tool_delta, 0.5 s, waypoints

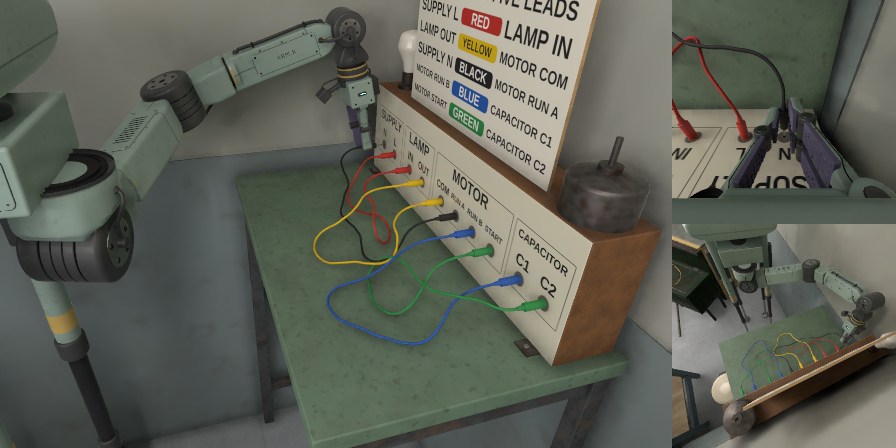R 70 414 1046, 20 98 6, -28 0 96, 11. Base. Camera 504, 1 52 86, 100 -1 0

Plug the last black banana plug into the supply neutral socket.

R487500503499499500489
